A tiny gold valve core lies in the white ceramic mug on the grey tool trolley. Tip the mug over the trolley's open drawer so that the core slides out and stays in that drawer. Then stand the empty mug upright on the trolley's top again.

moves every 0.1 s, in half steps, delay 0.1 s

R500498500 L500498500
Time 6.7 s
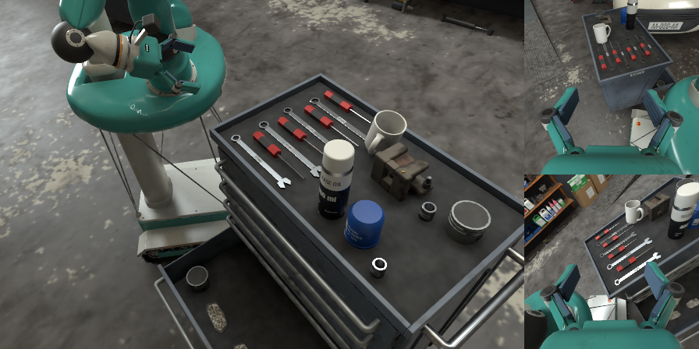C548 R457610427583547530515533407096e426546469 L499610556533550420406510468096e417548616

R500502500 L500502500
R500516500e500518500 L500516500e500518500
R500532500e500536500 L500532500e498536501
R500544500e499546498 L500544500e500546500
R500552500e498544494 L500550500e504544500
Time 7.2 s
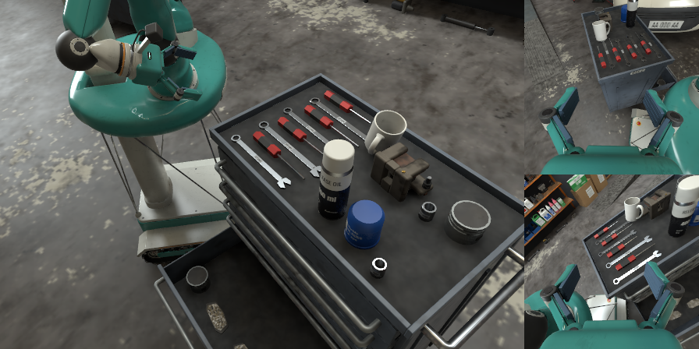C548 R457617427583547530515533407096e426552469 L499616556533550420406510468096e417555616

R498550501e498544494 L498550501e504542500
R500540500e500542500 L500540500e500542500
R500536500e501542502 L500538500e500542500
R500538500e500542500 L500540500e500542500
R499536498e501542502 L500536500e497542499
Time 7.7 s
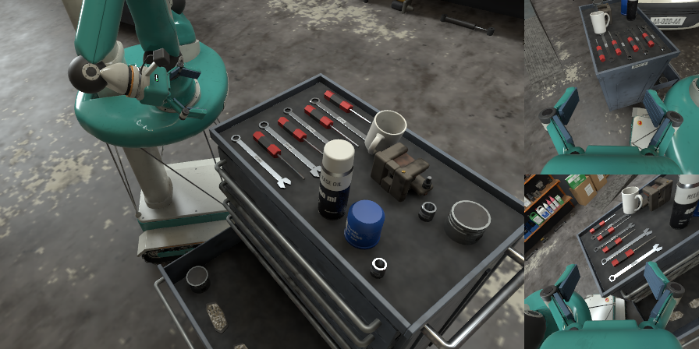C548 R457628427583547530515533407096e426561468 L499627556533550420406510468096e418564616

R499526498e502540506 L500524500e493540500
R498510501
hold
hold
hold
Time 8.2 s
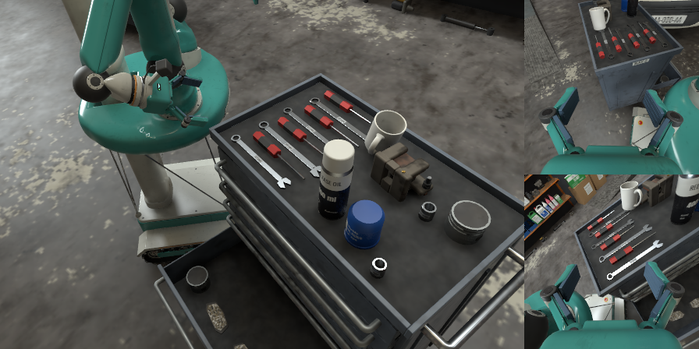C548 R457633427583547530515533407096e426568469 L499632556533550420406510468096e417571616

hold
R527506497499506503500
R557516492498514504500
R580522491498520504500
R591526489499524506500
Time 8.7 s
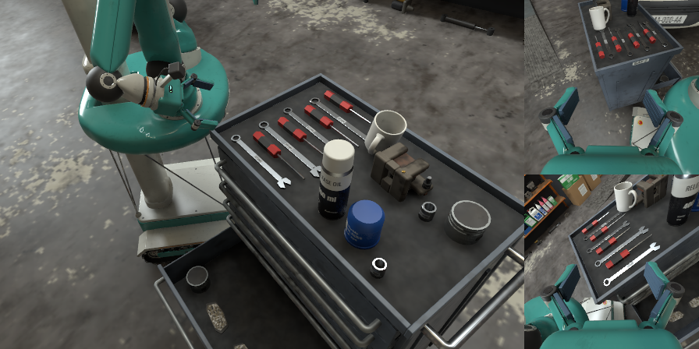C548 R468636426584549523507533406096e425568472 L499632556533550420406510468096e417571616

R601526490497526507500
R606526491497530507500
R609524491498532508500
R608522494497534509500
R608518497497534509500
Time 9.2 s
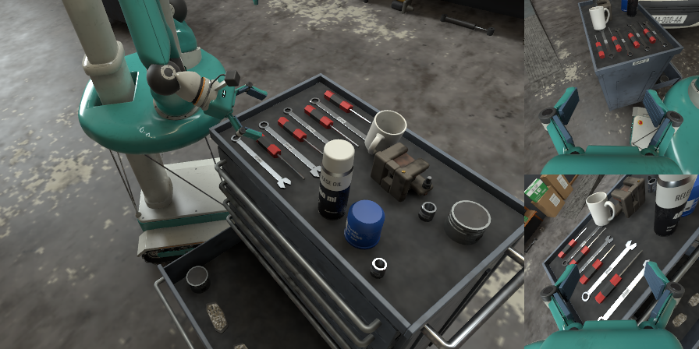C548 R496644424583556501480530407096e418567473 L499632556533550420406510468096e417571616

R605514501498536511500
R604510506498536511500
R600506511498536511500
R592500517499536513500
R583494518499532513500
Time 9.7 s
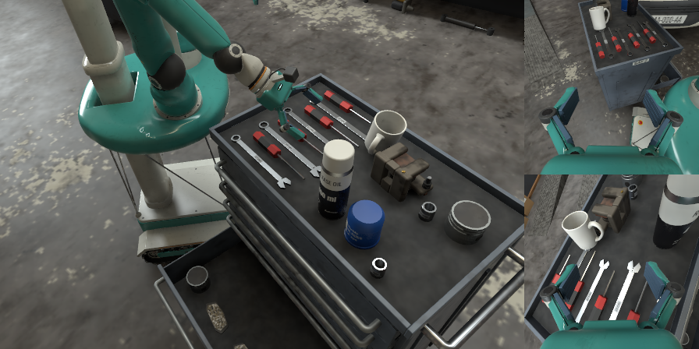C548 R523647426572564475449525418096e424571461 L499632556533550420406510468096e417571616

R581492522498532516500
R581492526498534516500
R580492532498534516500
R578492535496534517500
R572494537496536517500
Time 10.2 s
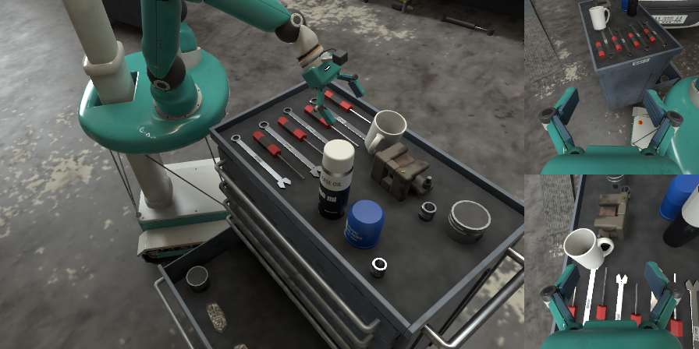C548 R542646432553573457426515435096e442575459 L499632556533550420406510468096e417571616

R567496540495536515500
R559498540495534515500
R555502541495534515500
R550508537495534515500 L497498499
R543512534497532514500
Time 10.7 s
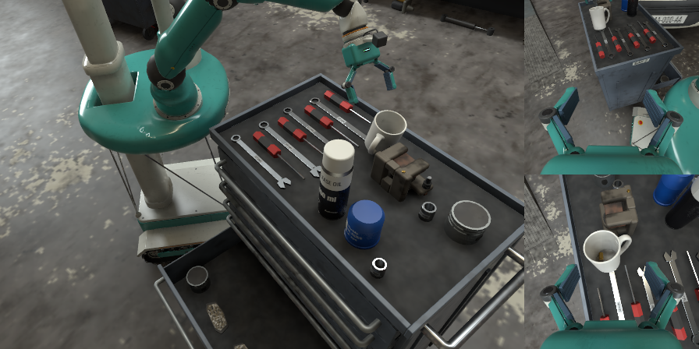C548 R560647444522577440406499465096e477590471 L499632556533550420406510468096e417571616

R531514530498528511500
R520514523497524509500
R511508514497516507500
R504502507
R500498500
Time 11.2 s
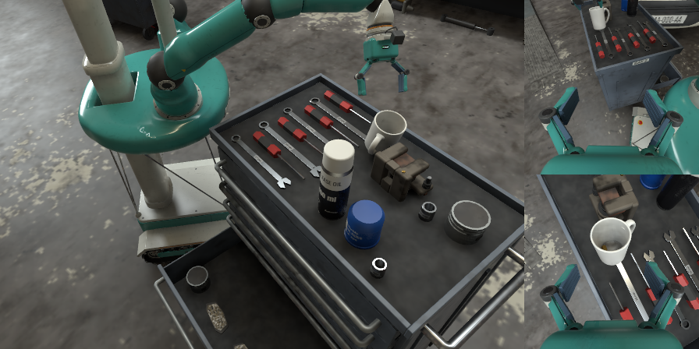C548 R566650450505577437402491482096e491604479 L499632556533550420406510468096e417571616

R499496498499500498500
hold
R500510488497500499500
R501530468496500500500
R503548453496500500500
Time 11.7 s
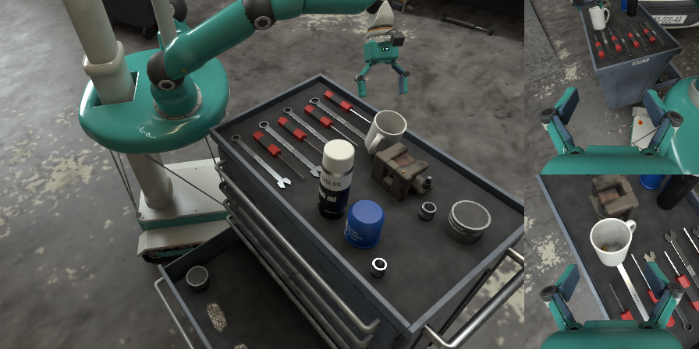C548 R566653447505576435402491483096e492605478 L499632556533550420406510468096e417571616

R504558447
R503556450
R502546456499498498500
R500534467
R500522478
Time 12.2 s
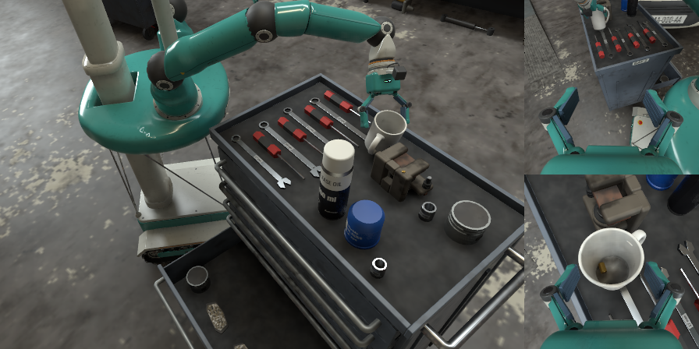C548 R567667435505575434402491482096e493610472 L499632556533550420406510468096e417571616

R500510488
R500502496
hold
R499496498500500500460
R500496500500500500460
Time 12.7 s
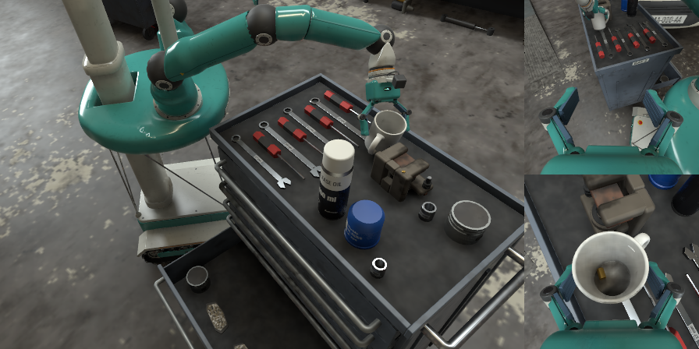C548 R567669433505575434402491482096e493611471 L499632556533550420406510468096e417571616

R500498500500500500460
hold
R498498501500500500460
R498498501500500500460
R498498501500502500490
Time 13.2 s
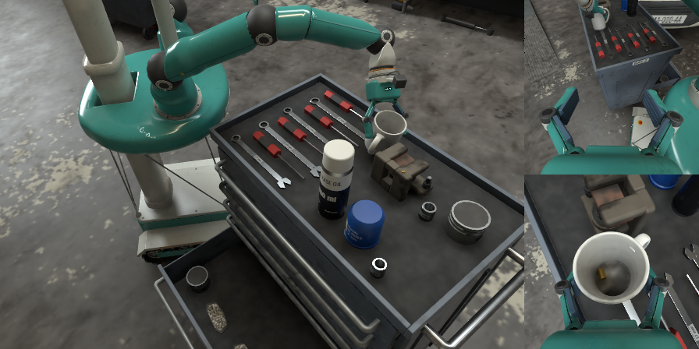C548 R567669433506575434402492482076e493611471 L499632556533550420406510468096e417571616

R497498499500502500490
R498498501500500500490
R498490501
R498476501
R499454498
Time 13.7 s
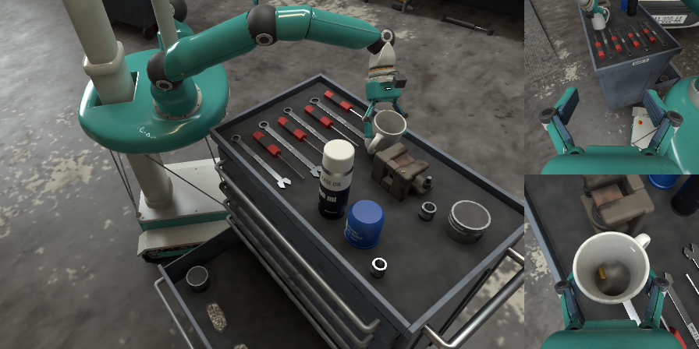C548 R567668433505575434402491483076e493611471 L499632556533550420406510468096e417571616

R499434498
R498440501
R498466501
hold
hold
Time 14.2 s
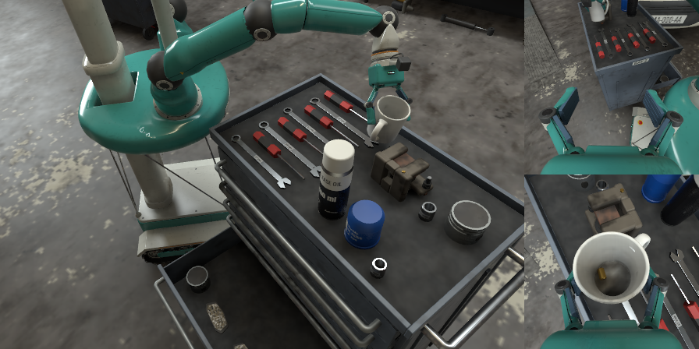C548 R567657433505575434402492482076e492608472 L499632556533550420406510468096e417571616

hold
hold
hold
R498494501
hold
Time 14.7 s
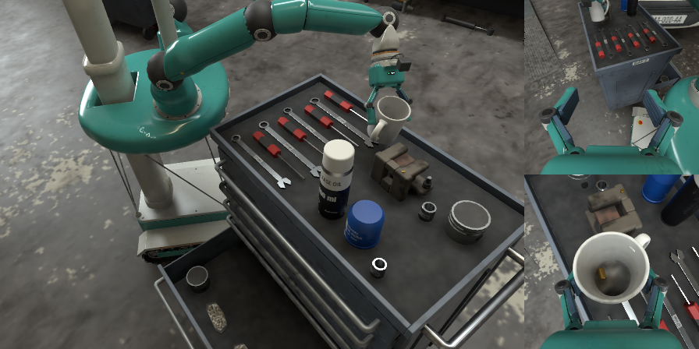C548 R567658433505575434402491483076e492608472 L499632556533550420406510468096e417571616

hold
R497494499
hold
R492494498498498501500
R471488495497494507500
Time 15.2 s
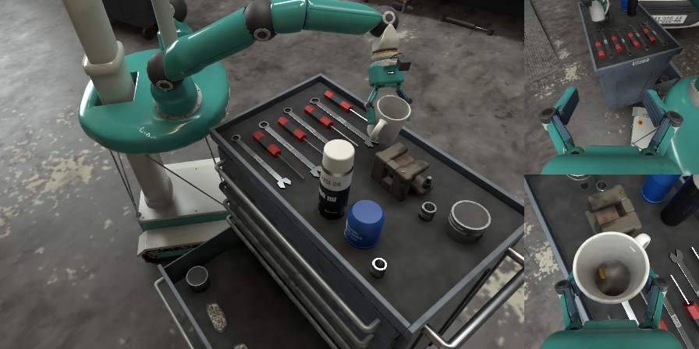C548 R567657433505575434402491482076e492608472 L499632556533550420406510468096e417571616

R445480488493490512500
R419476481490486514500
R403476475488482518500
R397478469488480518500
R394480466488478518500
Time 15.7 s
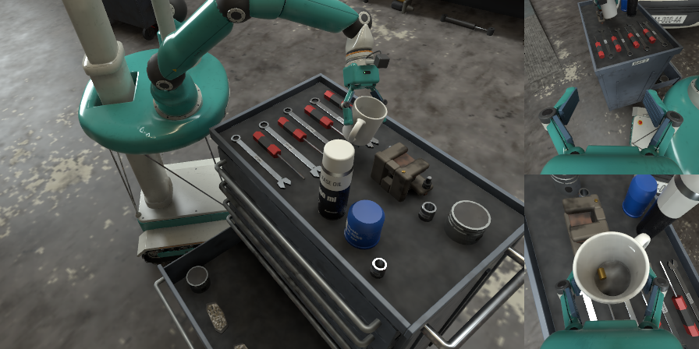C548 R546653427506568427408476470076e474589465 L499632556532550420406510468096e417571616

R394484461486478519500
R395488456484478520500
R397492452484476520500
R400494448483476518500
R404498443483476518500
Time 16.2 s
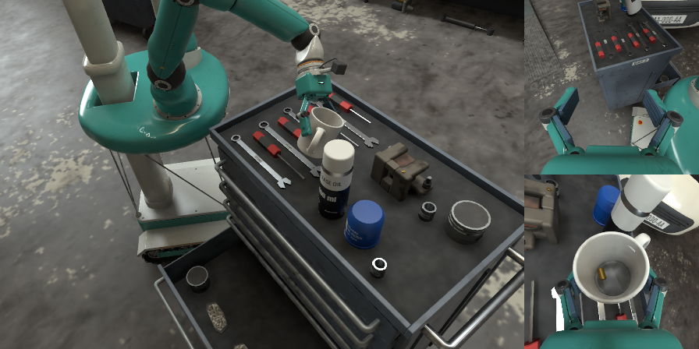C548 R521651417512560421420459456076e455579460 L499632556532550420406510468096e417571616

R407502441483474521500
R414508441483474521500 L500498500
R421512441483474521500
R429514446485474524500
R434518450486474526500
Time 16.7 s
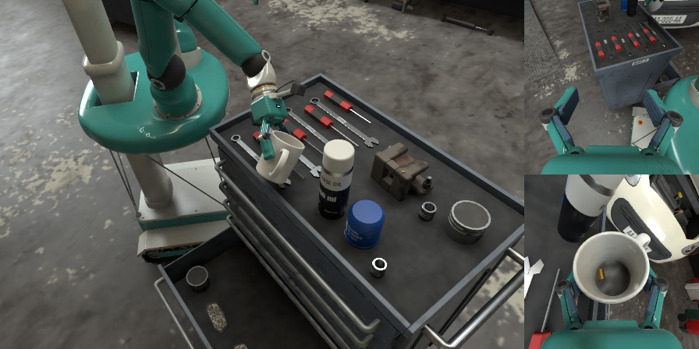C548 R497654399524550416445436446076e434573457 L499632556533550420406510468096e417571616

R439522454487474528500
R444526458489476526500
R448530460491476527500
R450532463492476529500
R454538466495474529500
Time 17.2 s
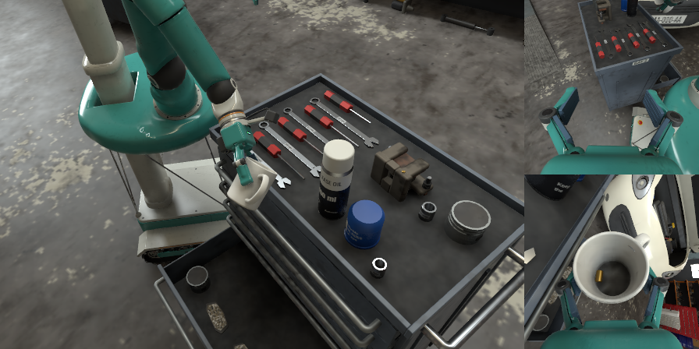C548 R482663388531549419477421444076e430574455 L499632556533550420406510468096e417571616

R457540466495474529500
R459544467497474528500
R463548469497474528500
R464552471499474527500
R465556472500472526500
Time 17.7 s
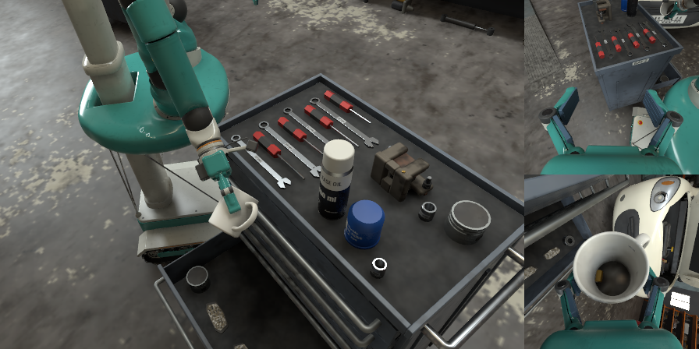C548 R471676379537556426512418444076e431578447 L499632556533550420406510468096e417571616

R465560472500472526500
R465564475502470525500
R467570478501470523500
R467574483502470522500
R470578486502468522500
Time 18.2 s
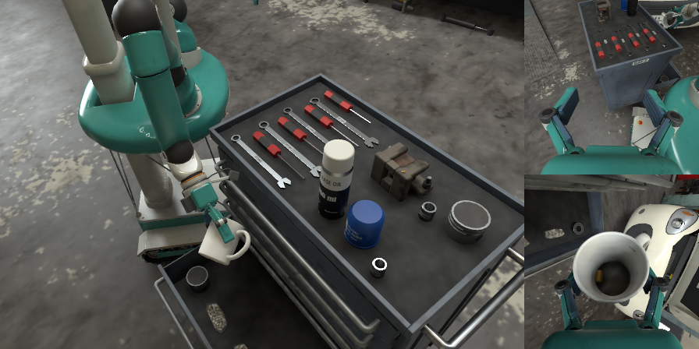C548 R463695373543566438545425451076e431589432 L499632556533550420406510468096e417571616

R472580490502468522500
R475584495504468521500
R477586498503468519500
R481588500500466519500
R485590503500466519500
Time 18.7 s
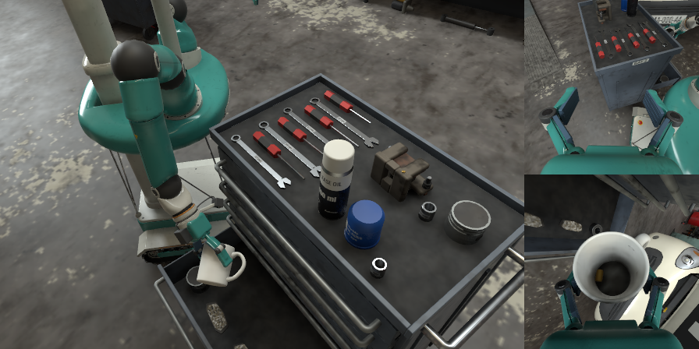C548 R456719371546576454571437468076e428606418 L499632556533550420406510468096e417571616

R491592504499466517500
R496592505495466515500
R500590504492466513500
R506588501488466510500
R510586501485466507500
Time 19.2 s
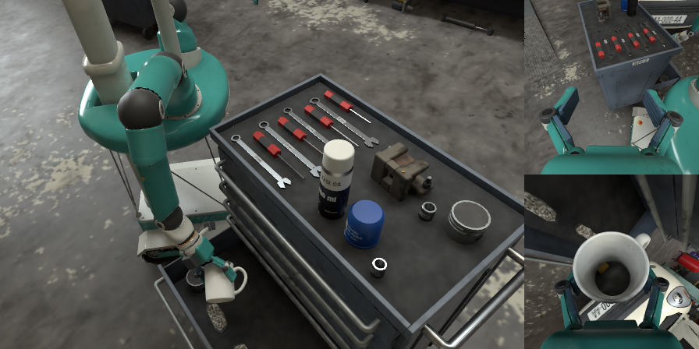C548 R456745372548580465585447496076e427628409 L499632556533550420406510468096e417571616

R514582500482466505500
R518576498479468501500
R518568495476470499500
R517562494472474497500
R516554495471476495500
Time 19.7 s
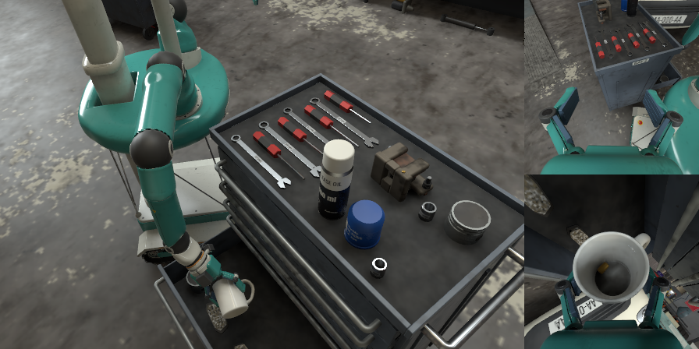C548 R461766371558574465581451531076e427652406 L499632556533550420406510468096e417571616

R515548493470478493500
R515542493467480493500
R515536493466484491500
R515530493464486492500
R513526494464486492500
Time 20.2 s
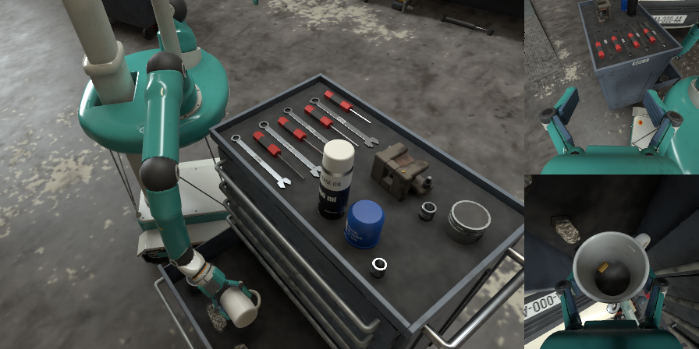C548 R465778369569558457570461559076e425673409 L499632556533550420406510468096e417571616

R512522497463488491500
R512516500463490491500
R513512501461492492500
R514508503462492493500
R513506508464494492500
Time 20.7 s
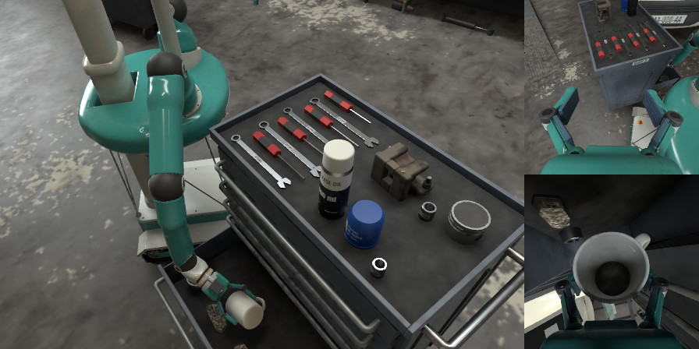C548 R468784369577537448561479576076e424692417 L499632556533550420406510468096e417571616

R511502510466496491500
R510500512470496493500
R509496511475496495500
R507494510481498496500
hold
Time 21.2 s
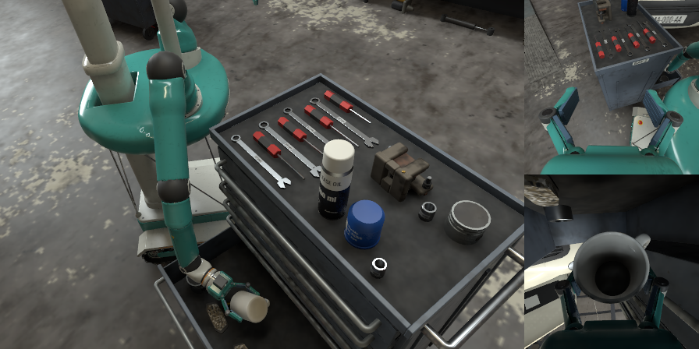C548 R471784372581519444558497582076e424704425 L499632556533550420406510468096e417571616

R501496502496500498500
hold
hold
R491476487507504493500
R483452470514510489500
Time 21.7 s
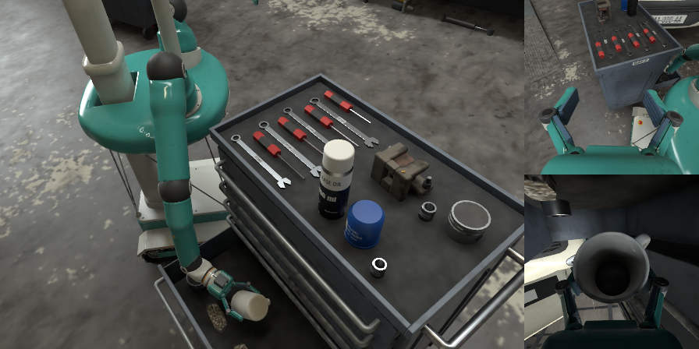C548 R471783371580517443559495581076e424704425 L499632556533550420406510468096e417571616

R479430456518514484500
R481420455520514480500
R482408457523516476500
R483402459524516475500
R485398462524516475500
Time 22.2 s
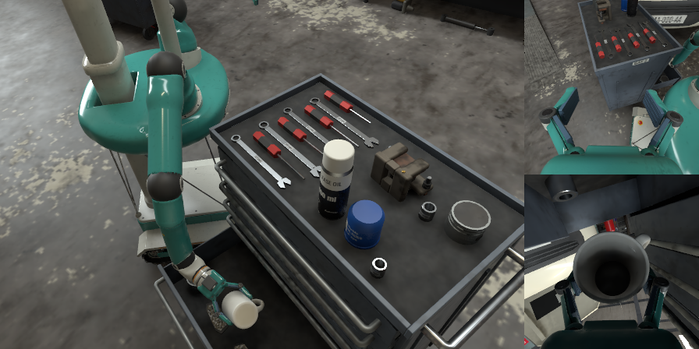C548 R466762360574515435566468568076e424682412 L499632556533550420406510468096e417571616

R487396465524516478500
R490394470524518478500
R494394476523518476500
R496394479524516475500
R498392482524516475500
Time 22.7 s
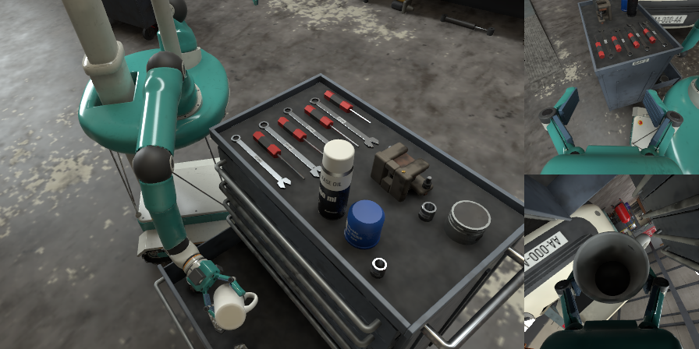C548 R463735353566516427566441547076e425654406 L499632556533550420406510468096e417571616

R499392487523518476500
R501394490521518474500
R501396494521518474500
R504398500520518475500
R508400505520518475500
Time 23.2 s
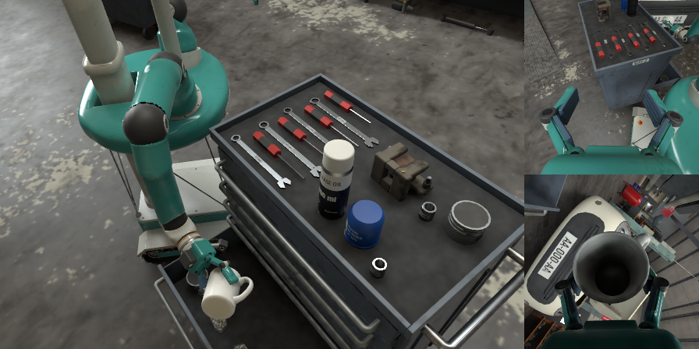C548 R463707351557518420555419521076e429626409 L499632556533550420406510468096e417571616

R511404510521518474500
R516408514519518474500
R520412520518518472500
R525420527518518472500
R528424532518518472500
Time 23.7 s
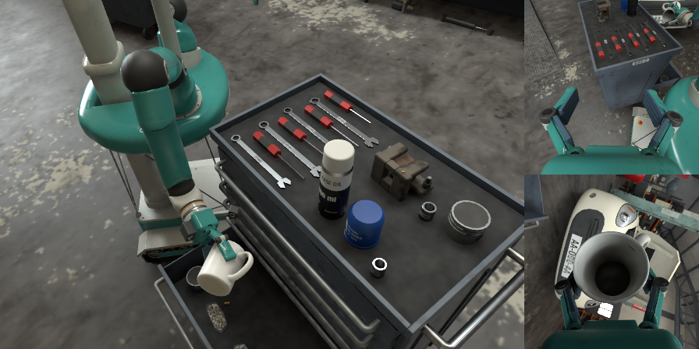C548 R468684356548521415535406496076e434602422 L499632556533550420406510468096e417571616

R531430537516518473500
R534436542516518473500
R538444547518518472500
R540448550516518470500
R539454553516516470500
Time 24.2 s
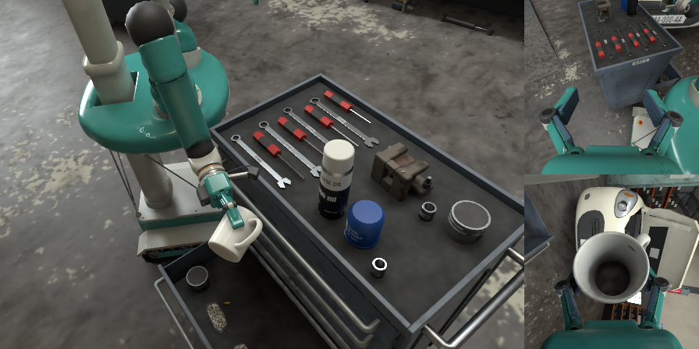C548 R476670366539524411510403478076e437589434 L499632556533550420406510468096e417571616

R540458555516516470500
R543462555516514470500
R545466559516514470500
R545468559516514470500
R546470561516514470500
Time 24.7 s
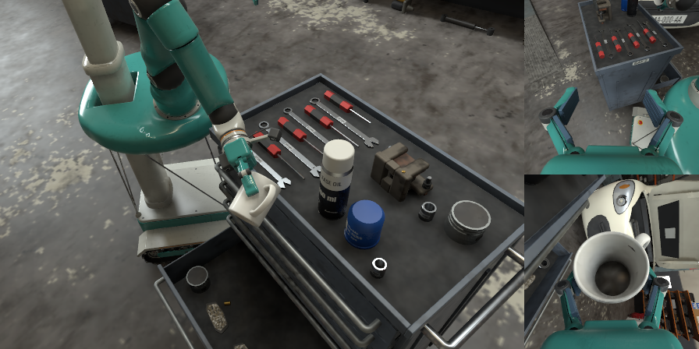C548 R489660383532529410476410462076e439579448 L499632556533550420406510468096e417571616

R548472559516514470500
R549474561518514469500
R551476560518514469500
R549478561519514471500
R551482560519516474500
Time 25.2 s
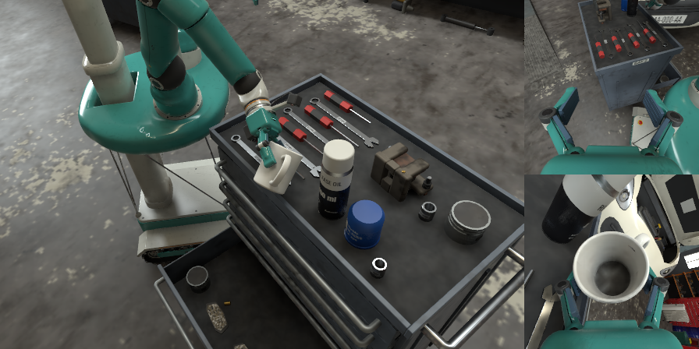C548 R502654399529536411448429454076e440576454 L499632556533550420406510468096e417571616

R551484560520516473500
R552486559520516473500
R552486554520516473500
R555490548521516474500
R556494542521516474500
